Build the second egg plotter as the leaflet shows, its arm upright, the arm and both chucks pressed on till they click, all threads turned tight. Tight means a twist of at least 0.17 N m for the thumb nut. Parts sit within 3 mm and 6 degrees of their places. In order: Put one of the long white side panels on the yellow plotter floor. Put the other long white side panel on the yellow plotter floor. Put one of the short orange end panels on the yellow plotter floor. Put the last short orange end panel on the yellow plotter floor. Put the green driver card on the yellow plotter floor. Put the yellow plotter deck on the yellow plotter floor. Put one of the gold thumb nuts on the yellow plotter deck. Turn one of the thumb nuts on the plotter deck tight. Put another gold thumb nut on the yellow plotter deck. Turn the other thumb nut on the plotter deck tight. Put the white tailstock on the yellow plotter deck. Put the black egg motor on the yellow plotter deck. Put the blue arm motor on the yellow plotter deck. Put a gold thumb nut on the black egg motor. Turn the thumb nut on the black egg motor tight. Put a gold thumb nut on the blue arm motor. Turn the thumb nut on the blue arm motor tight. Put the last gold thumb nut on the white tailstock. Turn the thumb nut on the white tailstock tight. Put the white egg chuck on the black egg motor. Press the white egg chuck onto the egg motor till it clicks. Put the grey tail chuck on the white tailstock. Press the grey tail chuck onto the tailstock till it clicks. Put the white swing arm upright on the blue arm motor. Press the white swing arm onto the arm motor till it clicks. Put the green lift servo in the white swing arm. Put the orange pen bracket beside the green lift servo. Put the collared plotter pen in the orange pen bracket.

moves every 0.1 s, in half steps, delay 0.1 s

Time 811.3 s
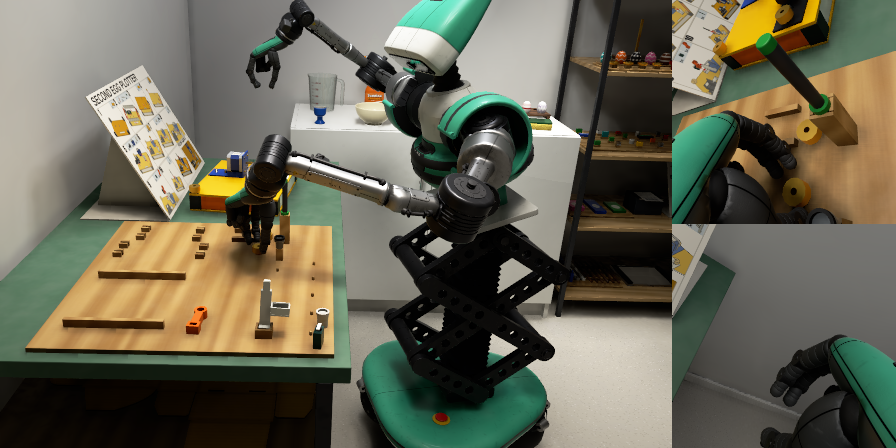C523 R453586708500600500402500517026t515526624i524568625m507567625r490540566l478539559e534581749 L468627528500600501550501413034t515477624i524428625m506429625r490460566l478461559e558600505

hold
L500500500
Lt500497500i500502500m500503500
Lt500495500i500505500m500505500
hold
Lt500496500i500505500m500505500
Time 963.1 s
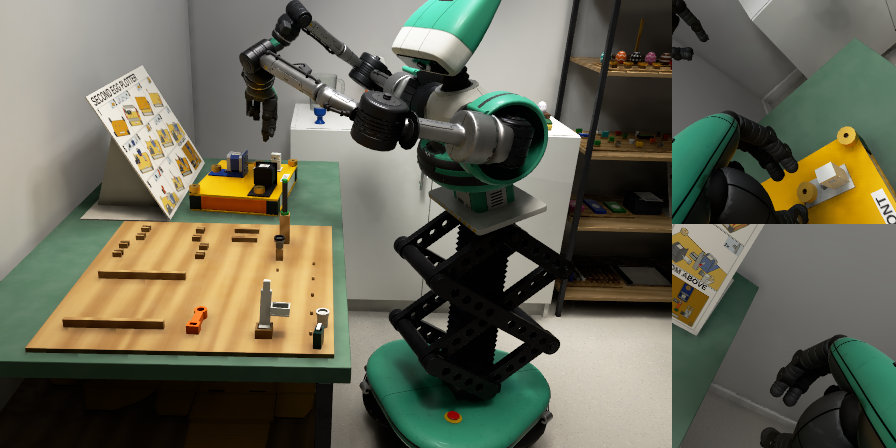C523 R452586697501600500400501507026t515526624i524568625m507567625r490540566l478539559e528581746 L465599626494600500500500400028t515475624i524432626m507432625r490460566l479461560e528573553

B478489538
B489495519
hold
Li500499500
hold
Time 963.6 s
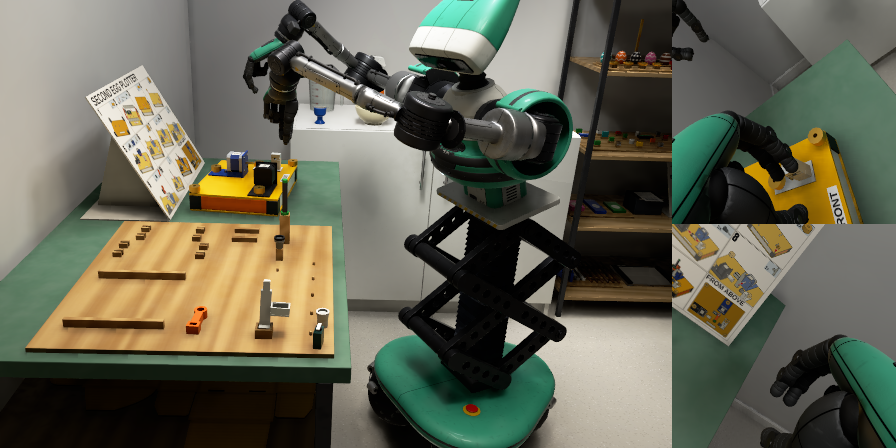C523 R453586688500600500400500496026t515526624i524568625m507567625r490540566l478539559e524581745 L475599619494600499511500401028t515475624i524432626m507432625r490460566l479461560e545573553

hold
hold
hold
hold
hold
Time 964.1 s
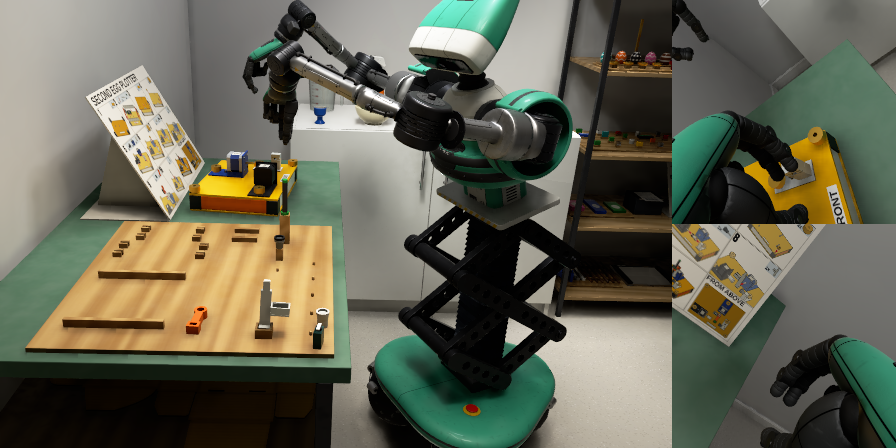C523 R453586688500600500400500496026t515526624i524568625m507567625r490540566l478539559e524581745 L475599619494600499511500401028t515475624i524431626m507432625r490460566l479461560e545573553

Lt499504501i499495501m499504498
Lt499515502i497483502m498517486
Lt500528501i497471500m499524468
Lt500532498i493470497m500519457
Lt501524497i494479496m501508465
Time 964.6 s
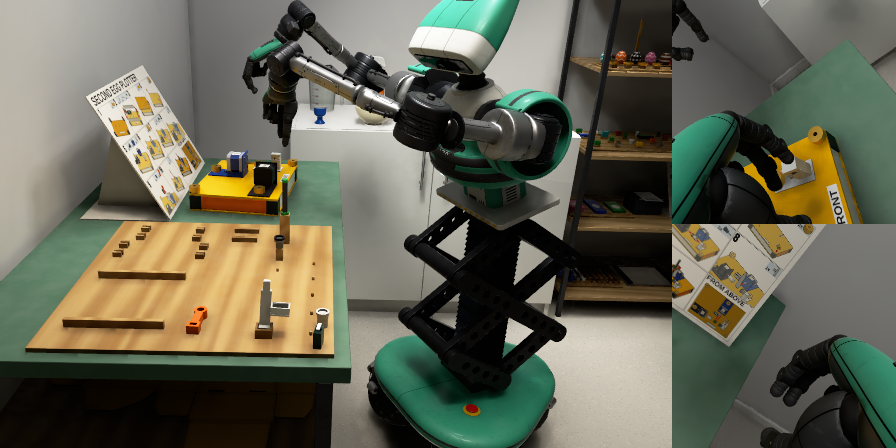C523 R453586688500600500400500496026t515526624i524568625m507567625r490540566l478539559e524581745 L475599619494600500511500401042t515488626i522415628m505448611r490460566l479461560e545573553

Lm501502483
Li498497499m501501494
Lm500500497
hold
Lt500495501i500505501
L501494497500496500500t500489501i500513502
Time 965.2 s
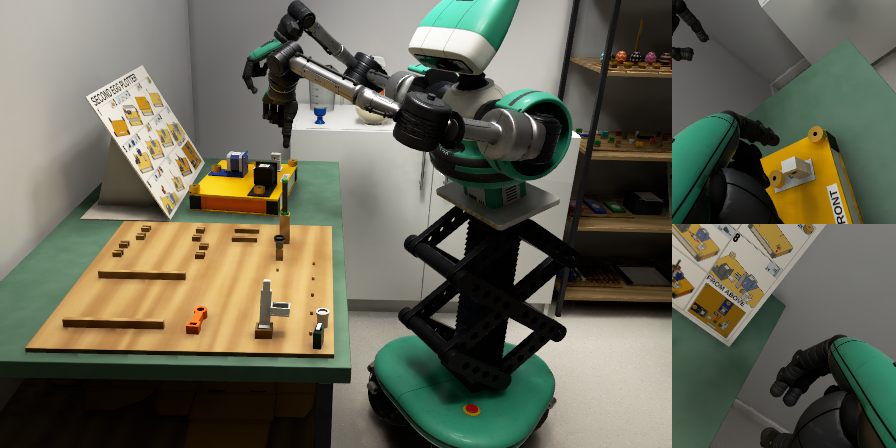C523 R453586688500600500400500496026t515526624i524568625m507567625r490540566l478539559e524581745 L475599619494600500511500401072t516512623i515394624m506457575r490460566l479461560e545573553

L502488492501488497500t500485501i500517501
L506480472502474492500t499487500i499514500
L508474451502460487500t499488500i499512500
L513472423506450486500t500487500i500513500
L519472404508444485500t500486500i500513500e551482430
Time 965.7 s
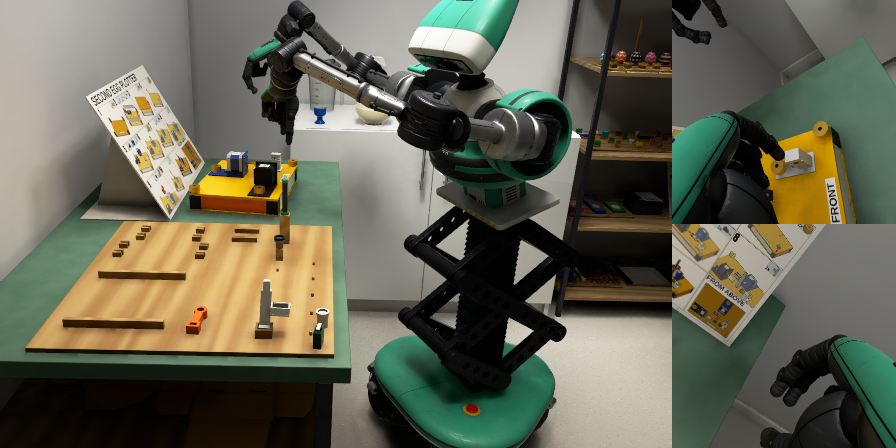C523 R453586688500600500400500496026t515526624i524568625m507567625r490540566l478539559e524581745 L475596614499600500527500404044t515495624i515414625m506456575r490460566l479461560e548572548

L524478388509442484500t500488500i500512500e564486423
L525482385509444484500t500491500i500505500e566494429
L526490382510448485500t500493500i500504500e571500433
L528494381511448487500t500498500i500504500
L528492381511450490500t500497500
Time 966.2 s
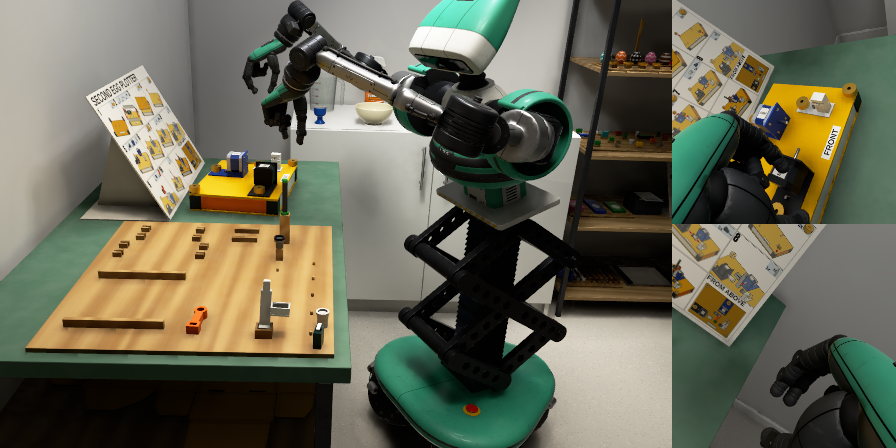C523 R453586688500600500400500496026t515526624i524568625m507567625r490540566l478539559e524581745 L481591587510599510568501427021t515478624i515428625m506457574r490460566l479461560e563570530

L530496382511450492500t500496499i500505499m500500499l500500499
L529498383513452491500t501500500i500501500m501500500l500501500
L529502380514452493500t500497499i500504499l500500499e575510462
L529504380513452495500t501490498i501510498m500500498r500500498l500500498e574510468
L530504382513452495500t499500500i500500501m499500500r500500501l501500500e572512473
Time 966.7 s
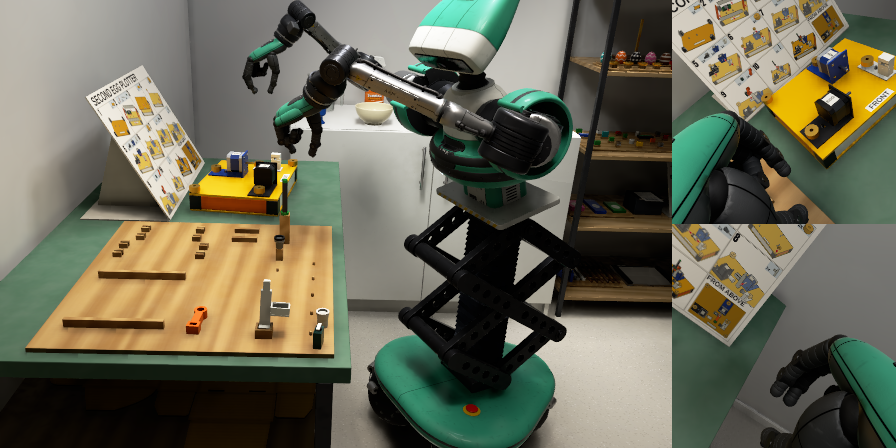C523 R453586688500600500400500496026t515526624i524568625m507567625r490540566l478539559e524580745 L488590558510596526593501463016t515475624i515432625m507457574r490460566l479461560e582573518

L531506384514452497500t500502501i500496501r500500501l500500501e566512479
L530506382514452497500r500500501e566514483
L532510381513452500500m500500501e561514486
L531514384514452501500t500501500e555516489
L531514384513454502500e560514493
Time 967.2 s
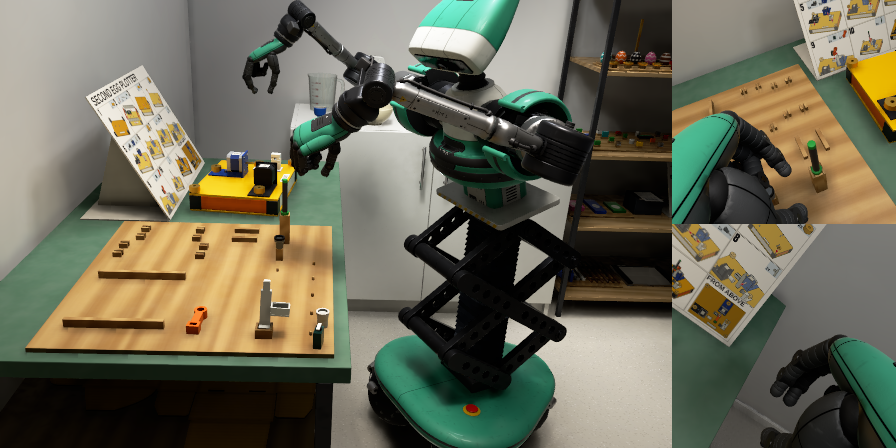C523 R453586688500600500400500496026t515526624i524568625m507567625r490540566l478539559e524581745 L494592528498591540600500505015t515474624i516432625m506457574r490460566l478461560e599576512

L531516384514452504500
L532520386514452504500
L530522387514450506500
L531526388513450507500
L531532388512450510500
